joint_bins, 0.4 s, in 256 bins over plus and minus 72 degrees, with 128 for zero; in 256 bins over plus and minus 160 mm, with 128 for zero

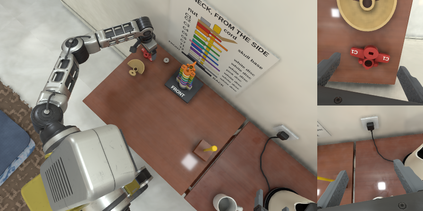R joints 120 91 -93 107 -83 73 1, 451 -415 356, 65 20 -73, 29 -96 0, 80. L joints 66 46 -68 66 73 -87 18, 534 355 63, 0 0 -100, 0 100 0, 100. Torso joints 422. Base. Camera 253 -97 1117, 14 18 -97, 79 -61 0

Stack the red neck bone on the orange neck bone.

128 128 128 128 128 128 128 185 124 125 123 122 128 137 126 231 128 128 128 128
